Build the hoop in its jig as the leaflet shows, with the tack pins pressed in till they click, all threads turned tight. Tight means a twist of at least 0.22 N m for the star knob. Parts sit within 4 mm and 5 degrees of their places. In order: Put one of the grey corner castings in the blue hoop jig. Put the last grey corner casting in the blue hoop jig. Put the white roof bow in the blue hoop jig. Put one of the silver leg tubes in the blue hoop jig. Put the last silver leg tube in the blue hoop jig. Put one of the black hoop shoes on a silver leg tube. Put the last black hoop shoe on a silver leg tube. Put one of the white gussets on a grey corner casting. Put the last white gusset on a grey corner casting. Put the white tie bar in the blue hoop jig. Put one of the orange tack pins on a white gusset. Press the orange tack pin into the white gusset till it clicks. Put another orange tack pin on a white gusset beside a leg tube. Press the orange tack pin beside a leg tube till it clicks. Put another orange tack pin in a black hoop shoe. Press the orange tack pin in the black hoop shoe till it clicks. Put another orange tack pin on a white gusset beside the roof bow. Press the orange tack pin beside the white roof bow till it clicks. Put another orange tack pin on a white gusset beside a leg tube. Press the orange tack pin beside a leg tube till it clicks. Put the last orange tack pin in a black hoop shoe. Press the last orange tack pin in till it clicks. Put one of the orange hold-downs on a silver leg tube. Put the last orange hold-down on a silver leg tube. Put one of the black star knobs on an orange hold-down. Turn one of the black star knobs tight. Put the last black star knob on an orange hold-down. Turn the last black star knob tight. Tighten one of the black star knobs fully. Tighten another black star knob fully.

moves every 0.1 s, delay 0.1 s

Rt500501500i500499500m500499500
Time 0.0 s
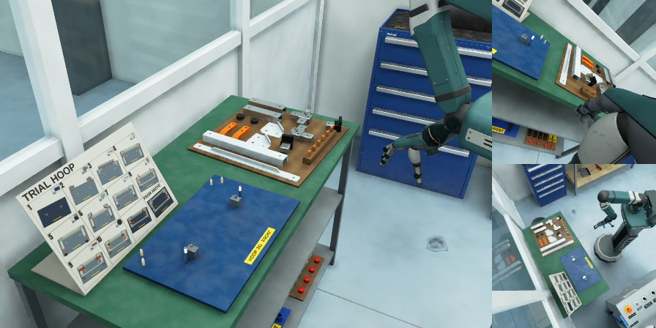C534 R607680517500600500436500577096t515488623i521606624m504606625e601549530

R498496509500503501500t500512501i500488501m500488500
R495491522499507502500t500511501i500487501
R494485539499512504500t500514501i500487501m500488500
R495480553499516505500t500513500i500488500m500488500
R498477561499518506500t500513500i500489500m500488500
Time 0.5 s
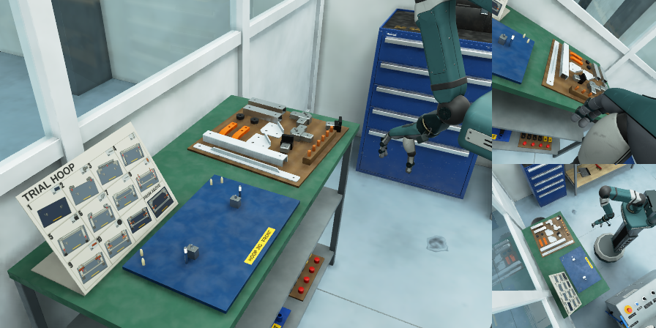C534 R604674532495600499449498586072t515504625i521589626m504591625e610538532

R501476563499518506500t500512500i500490500m500488500
R506476563499518506500t500511500i500490500m500488500
R510477563500518506500t500504500i500498500m500499500
R515478563500518506500t501514498i500491499m500496499
R518478562500517506500t500502500i500497500m500497500
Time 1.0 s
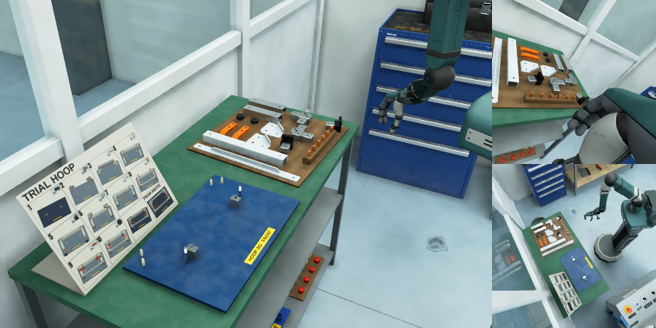C534 R606662564483599500480496598045t515518624i521577626m504579625e626524532

R522478561501517506500t500508499i500491499m500494499
R526478560501516506500t499496501i500501500m500497500
R530480558501516505500
R533480556501515505500
R536480554501515505500
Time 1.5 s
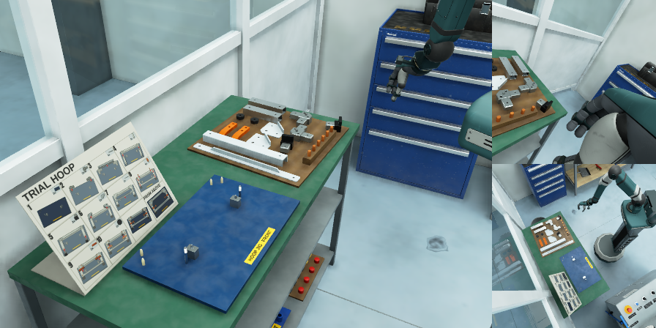C534 R616652593475597506507496600039t515520625i521574625m504574625e637520533

R538480553502515505500
R541481551502515506500
R544481549502515505500
R546481547502515505500
R548481545502514505500
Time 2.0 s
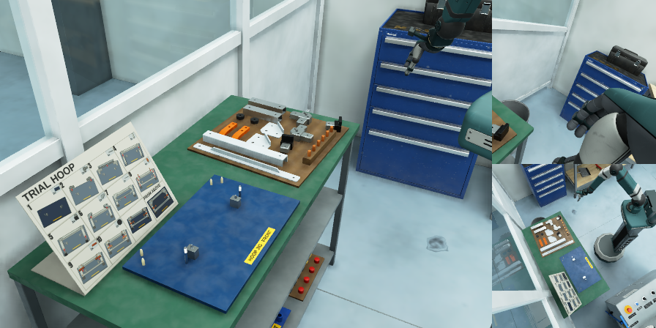C534 R638641623467593517537496593041t515519625i521574625m504574625e650522536

R550482542502514505500
R552483540503514505500
R554483538503514505500
R556483536503513504500
R557483533503513504500
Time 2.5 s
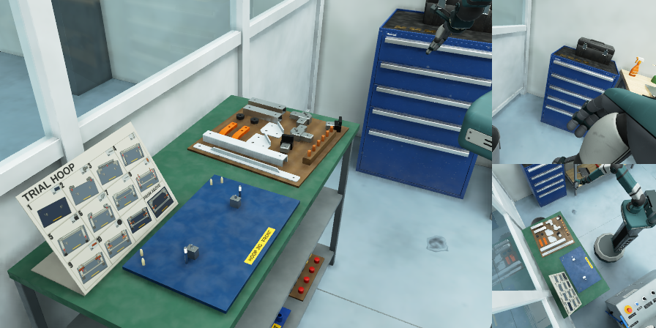C534 R663631644465589528559497581041t515519625i521574625m504574625e661527540

R559483531503513504500
R560484529503513504500
R560484527503512504500
R555485522503511504500
R546488517503509503500
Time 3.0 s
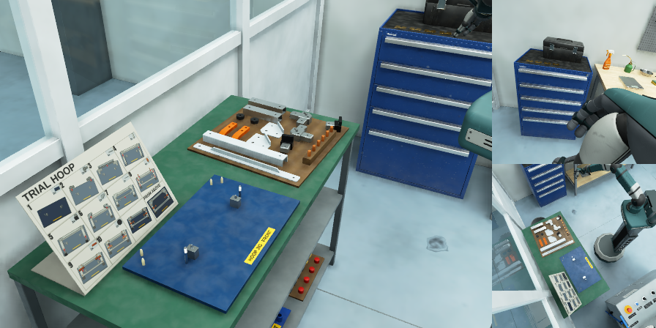C534 R690623659465585539574500567041t515519625i521574625m504574625e671535542

R531492510502506502500
hold
hold
R501500499
hold
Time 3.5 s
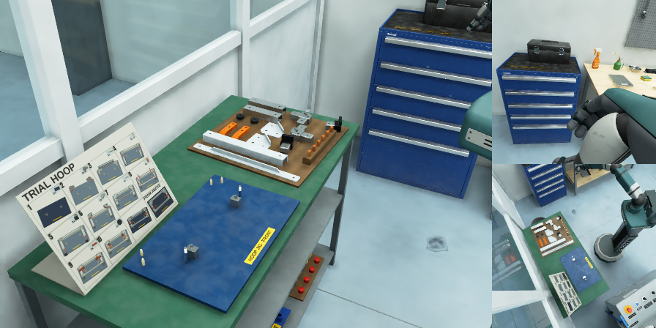C534 R700621663466584543579500562041t515519625i521574625m504574625e676541544

R501500500
hold
R499502500
R499506500e500506500
R500510500e500511500
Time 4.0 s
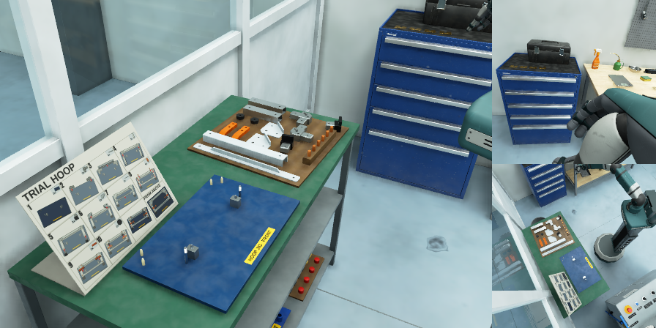C534 R700621663466584543579500562041t515519625i521574625m504574625e676541544

R500514500e500515500
R500517500e500517500
R500521500e500520500
R500525500e500523501
R500525500e500523501
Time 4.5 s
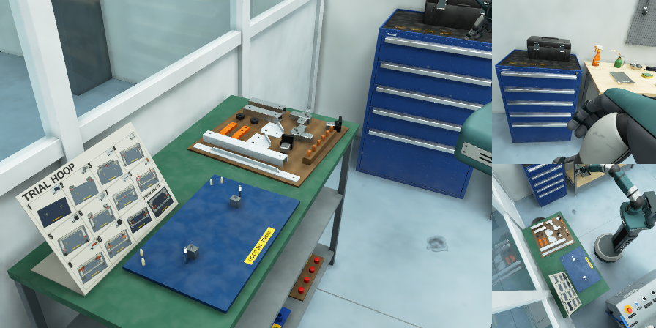C534 R700631663466584543579500562041t515519625i521574625m504574625e676549544

R500522500e500521500
R500519500e500520500
R500519500e500520500
R500519500e500520500
R500520500e500520500
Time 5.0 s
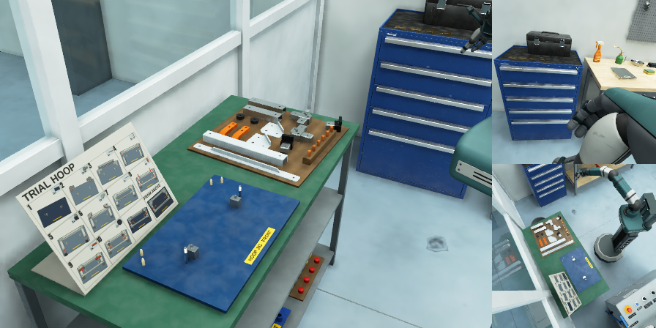C534 R700643663466584543579500562041t515519625i521574625m504574625e676563544

R500520499e500520500
R500521499e500521500
R500522500e500522500
R500521500e500522500
R500522500e500522500
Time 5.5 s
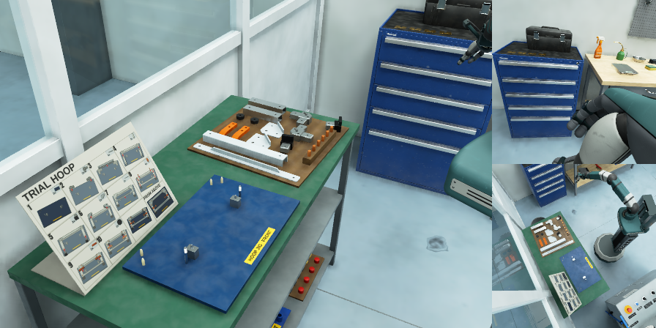C534 R700654663466584543579500562041t515519625i521574625m504574625e676574544

R500522500e500522500
R500521500e500521500
R500520500e500520500
R500520500e500520500
R500519500e500520500
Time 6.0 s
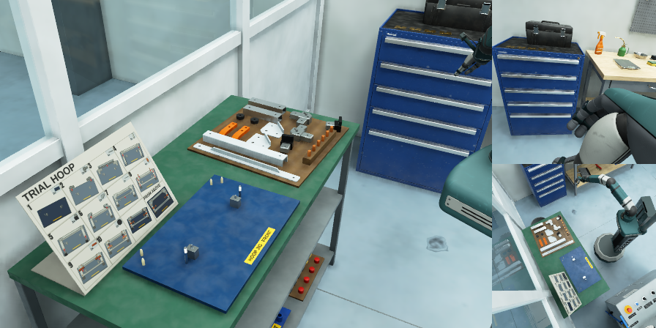C534 R700665663466584543579500562041t515519625i521574625m504574625e676585544

R500520500e500520500
R500520500e500520500
R500519500e500520500
R500520500e500521500
R500520500e500520500
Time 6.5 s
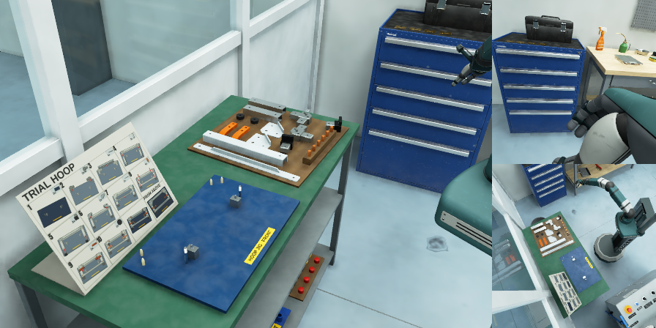C534 R700675663466584543579500562041t515519625i521574625m504574625e676593544

R500519500e500519500
R500519500e500519500
R500520499e500520500
R500521499e500521500
R500521500e500522500
